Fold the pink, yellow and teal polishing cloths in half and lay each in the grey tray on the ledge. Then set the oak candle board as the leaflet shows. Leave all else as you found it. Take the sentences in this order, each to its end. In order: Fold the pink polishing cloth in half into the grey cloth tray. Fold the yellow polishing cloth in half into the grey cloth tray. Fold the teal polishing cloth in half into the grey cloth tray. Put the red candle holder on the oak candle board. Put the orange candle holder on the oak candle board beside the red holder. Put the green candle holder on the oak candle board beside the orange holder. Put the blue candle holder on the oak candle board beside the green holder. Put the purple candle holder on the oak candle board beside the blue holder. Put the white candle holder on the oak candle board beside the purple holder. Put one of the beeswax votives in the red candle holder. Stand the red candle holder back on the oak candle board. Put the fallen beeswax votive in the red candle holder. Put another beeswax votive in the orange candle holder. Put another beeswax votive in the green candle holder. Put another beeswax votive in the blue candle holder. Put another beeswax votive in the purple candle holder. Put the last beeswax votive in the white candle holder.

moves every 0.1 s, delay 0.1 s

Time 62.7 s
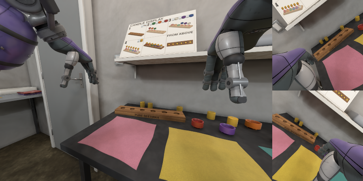C510 R540506295500600500538500592096t515488623i521606624m504606625r487607622e588498243 L452505329500600500462500408096t515512623i521394624m504394625r487393622e401516291 E522510

hold
E491500
E467500
E434500
E400500
E376501
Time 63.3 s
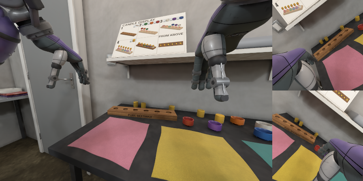C510 R533506299500600500528500596096t515488623i521606624m504606625r487607622e585498253 L441505323500600500472500404096t515512623i521394624m504394625r487393622e395516280 E516510

E366501
E370501
E391500
E424500
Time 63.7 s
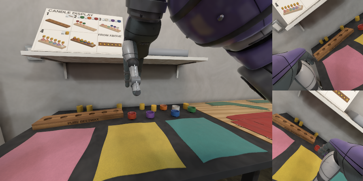C510 R491505306500600500474500597096t515488623i521606624m504606625r487607622e560498294 L400505280500600500526500403096t515512623i521394624m504394625r487393622e382516219 E485510

hold
hold
hold
hold
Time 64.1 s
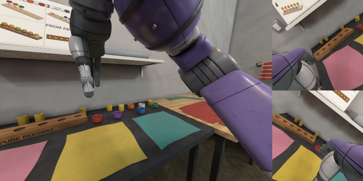C510 R471505301500600500451500587096t515488623i521606624m504606625r487607622e540498307 L389505253500600500549500413096t515512623i521394624m504394625r487393622e388516189 E470510

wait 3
R500499500 L500499500
R500496499e500496499 L500496499e501496500
R501491499e501491498 L501491499e501491499
R501486499e501487498 L501486499e501487498
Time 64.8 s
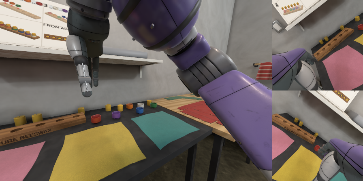C510 R470505301500600500450500587096t515488623i521606624m504606625r487607622e540497307 L389504252500600500550500413096t515512623i521394624m504394625r487393622e388516189 E470510

R501483499e501484497 L501483499e502484498
R500480499e501481496 L500480499e502481499
R500477500501500500500e501479495 L500477500e502479501
R500473500e501476494 L500473500501500500500e503476503
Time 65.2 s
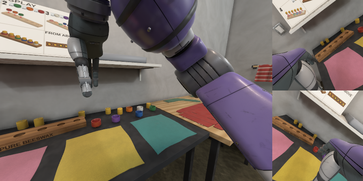C510 R469506303500600500450500587096t515488623i521606624m504606625r487607622e539499308 L388505254500600500550500413096t515512623i521394624m504394625r487393622e388517191 E470510

R500474500e501476494 L500474500e503477502
R500478500e502479496 L500478500e503479500
R500479500e502479496 L500478500e503478500
R500479500e502479496 L500479500e503479500
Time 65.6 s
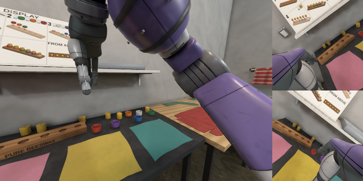C510 R468505306500600501450499587096t515488623i521606624m504606625r487607622e538499308 L386505257500600501550501413096t515512623i521394624m504394625r487393622e387517194 E470510

R500479500e502479496 L500480500e502479499
R500480500e502480497 L500480500e502480499
R500479500e502479496 L500479500e502479500
R500478500e502479496 L500478500e503478500
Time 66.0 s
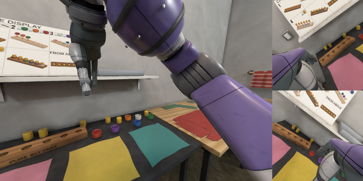C510 R466506308500600501450499587096t515488623i521606624m504606625r487607622e537500309 L385506260500600501550501413096t515512623i521394624m504394625r487393622e387518197 E470510

R500479500e502480496 L500479500e503479500
R499480501e501481497 L500480500e502480500
R499479501e501480497 L500479501e502479500
R500477500e502478496 L500478501e502478500
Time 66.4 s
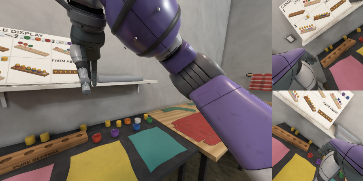C510 R465506311500600501450499587096t515488623i521606624m504606625r487607622e536499309 L384506262500600501550501413096t515512623i521394624m504394625r487393622e387517199 E470510

R500479500e502479497 L500479500e502479500
R500480500e501480497 L499479500e502479500
R500478500e501479496 L499478500e503478500
R500479500e501481497 L500479500e502480500
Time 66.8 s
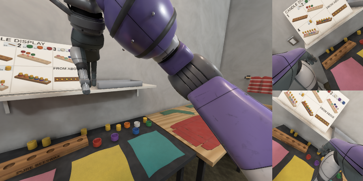C510 R464506312500600501450499587096t515488623i521606624m504606625r487607622e535501310 L383506264500600501550501413096t515512623i521394624m504394625r487393622e386519201 E470510

R500480500e501480497 L501479500e502480500
R500479500e501479497 L500479500e502479500
R500480500e501480497 L500480500e502480500
R499478500e501479497 L500478500e502479501
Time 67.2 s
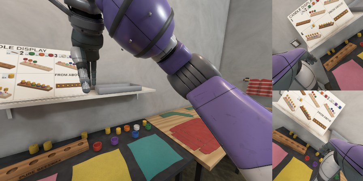C510 R463506314500600501450499587096t515488623i521606624m504606625r487607622e535501310 L382505265500600501550501413096t515512623i521394624m504394625r487393622e386518203 E470510

R500478500e501479497 L500478500e502478500
R500478500e502478497 L500479500e502478500
R500477500e502477496 L500478500e502478500
R500477500e502477496 L500477500e503477500
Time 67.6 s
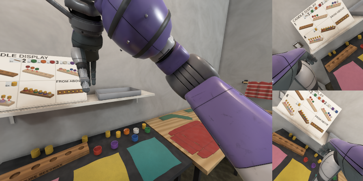C510 R462506316500600501450499587096t515488623i521606624m504606625r487607622e534501311 L381505267500600501550501413096t515512623i521394624m504394625r487393622e386519205 E470510

R500480501e502479497 L499479501e502479500
R500484501e503481498 L499484501e501481498
R499488501e503485499 L500489501e501485497
R499493501499500500500e502491499 L500494501499500500500e500491499
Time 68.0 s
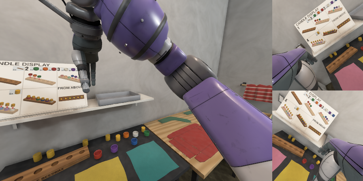C510 R460507318500600501450499587096t515488623i521606624m504606625r487607622e533501312 L379507270500600501550501413096t515512623i521394624m504394625r487393622e386520207 E470510

hold
R500499501 L499499501
hold
hold
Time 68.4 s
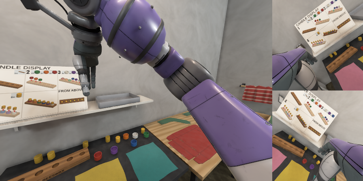C510 R459509320500600500450500587096t515488623i521606624m504606625r487607622e533502312 L378509271500600500550500413096t515512623i521394624m504394625r487393622e385521207 E470510

R500499499
hold
E512510
E538533
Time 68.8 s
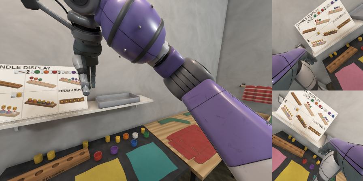C510 R459509320500600500450500587096t515488623i521606624m504606625r487607622e533502312 L378508271500600500550500413096t515512623i521394624m504394625r487393622e385521208 E470510

E572564
E603592
E623610
E626612
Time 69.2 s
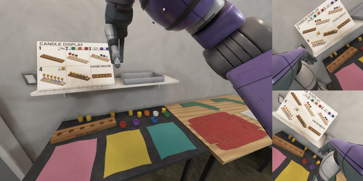C525 R489503328500600500478500598096t515488623i521606624m504606625r487607622e557496299 L397502305500600500522500402096t515512623i521394624m504394625r487393622e385514243 E487525

E610598
E579570
hold
hold
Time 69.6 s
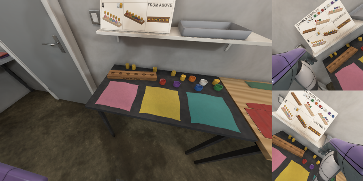C549 R535494326500600500524500597096t515488623i521606624m504606625r487607622e583487270 L442493347500600500476500403096t515512623i521394624m504394625r487393622e404506296 E514549

hold
hold
hold
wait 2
R496508503t500505501i500495501m500494500r500495500e501499499 L501508502t500495501i500505501m500506500r500506500
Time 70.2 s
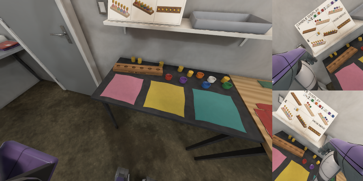C550 R537494325500600500526500597096t515488623i521606624m504606625r487607622e584487268 L445493348500600500474500403096t515512623i521394624m504394625r487393622e405505298 E515550

R492517506t500511501i500489501m500489500r500489500e502499498 L502518504t500489501i500511501m500511500r500511500
R488528511t500511501i500488501m500488500r500488500e501499498 L502529508t500489501i500512501m500512500r500512500e487516496
R485535514t500512500i500488500m500488500r500488500e499504504 L502537510t500488500i500512500m500512500r500512500e487519493
R483538515t500512500i500489500m500488500r500488500 L502540511t500488500i500511500m500512500r500512500
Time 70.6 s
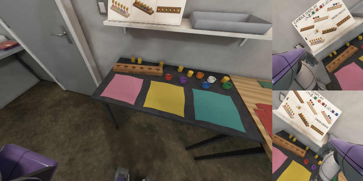C550 R533503329500600500526500597081t515499624i521594626m504595625r488595622e584487268 L446502351500600500474500403081t515501624i521406626m504405625r488405622e402509297 E515550

R483540515t500512500i500489500m500488500r500488500 L502541511t500488500i500511500m500512500r500512500
R483540515t500505500i500498500m500499500r500494500 L503541511t500495500i500502500m500501500r500506500
R483539515t501515499i500493499m500496499r500495500 L503540511t501485499i500507499m500504499r500505500
R483540515t500503500i500497500m500496500 L503540511500501500500t500497500i500503500m500503500
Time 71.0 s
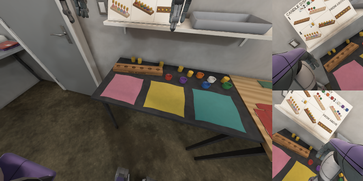C550 R526520335500600500526500597059t515510624i521584626m504585625r488583622e582493273 L447520355500600500474500403059t515490624i521416626m504415625r488417622e397518295 E515550

R483540515500501500500t500508500i500494500m500495500 L503541511t500492500i500506500
R483540515t499496500i500500501 L503542511t499504500i500500501
R483539515i500501500 L503540511m500501500
R483540515t500496500 L502541511i500499500e494511494
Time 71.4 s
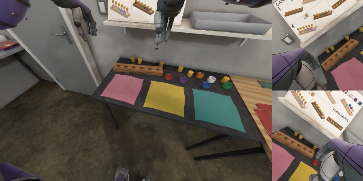C550 R518537342500600500527500596049t515516624i521579626m504581625r488581622e577500279 L448537360500600500473500404049t515484624i521421626m504419625r488419622e394526293 E515550

R483539515501500500500 L503541511e495509495
R483539514 L503540511
R483539515 L503540511
R484539515 L503540511
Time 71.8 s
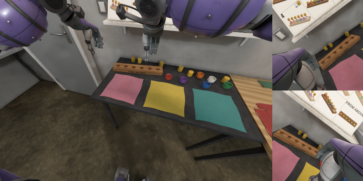C550 R511553347500600500527500596052t515513624i521581625m504580625r488581622e571508285 L449554364500600500473500404052t515487624i521420626m504419625r488419622e392530291 E515550

R483540515 L503541511
R482540515 L503541511
R483540514 L502541511501501500500
R485539513 L502540509
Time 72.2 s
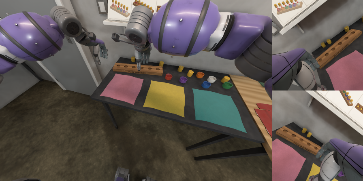C550 R503570354500600500527500596052t515513624i521581625m504580625r488581622e563517289 L450571369500600500473500404052t515487624i521420626m504419625r488419622e393535291 E515550

R486541512501501500500e481528504 L502541507
R489543510e484536502 L502542506
R491543508e486539500 L501541505
R494546505e489536498 L501544503
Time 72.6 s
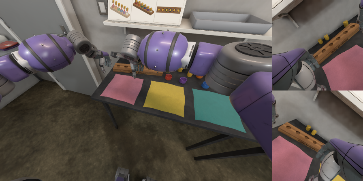C550 R498588359500600500527500596052t515513624i521581625m504580625r488581622e554530292 L451590373500600500472500404052t515487624i521420626m504419625r488419622e395541292 E515550

R497544503e491529497 L501541502
R499541501e493530495 L500538500
R500537500e494529494 L500534500
R500528500 L500526501
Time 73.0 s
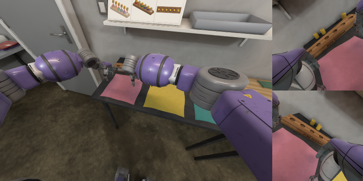C550 R497607360500600500527500596052t515513624i521581625m504580625r488581622e550544290 L451607373500600500472500404052t515487624i521420626m504419625r488419622e397547292 E515550

R500519500 L500518500
R500509500 L500508500
hold
hold
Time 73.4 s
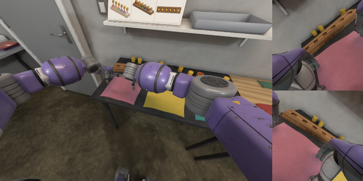C550 R497614360500600501527499596052t515513624i521581625m504580625r488581622e548550289 L451614373500600501472500404052t515487624i521420626m504419625r488419622e398551292 E515550

hold
R500502500 L500502500
R501505500 L500505500
R501509499 L500508500
R501511500 L501510500
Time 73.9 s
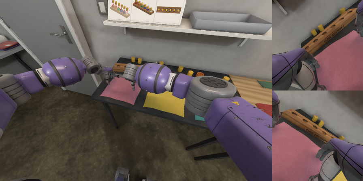C550 R497615360500600501527499596052t515513624i521581625m504580625r488581622e548550289 L451615373500600501473500404052t515487624i521420626m504419625r488419622e399551292 E515550

R500511500 L501512499
R500511500 L501513499
R501512499 L500512500
R501512500 L501511500
